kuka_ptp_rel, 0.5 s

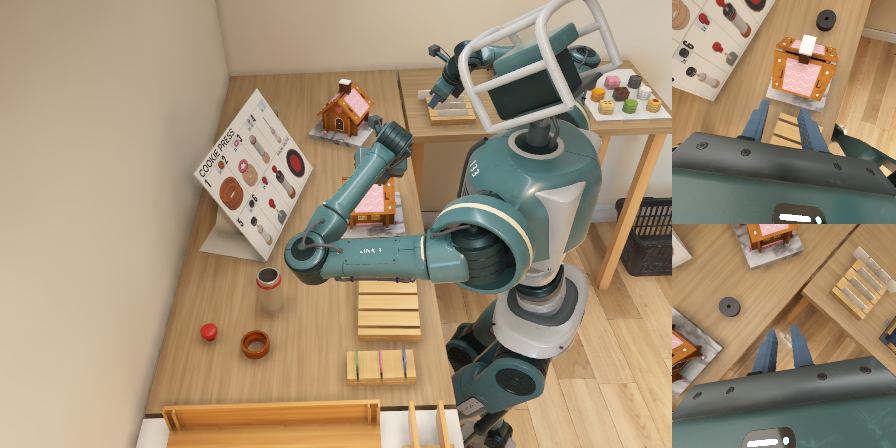R joints 81 92 -68 131 -111 87 42, 394 -420 237, 46 -26 -85, -12 -97 23, 20. L joints 76 22 -65 127 -119 98 37, 387 -11 237, 43 -31 -85, -79 -58 -19, 41. Torso joints 431. Base. Camera -139 992 1092, 40 -64 -66, -86 -50 -4

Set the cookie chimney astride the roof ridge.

END
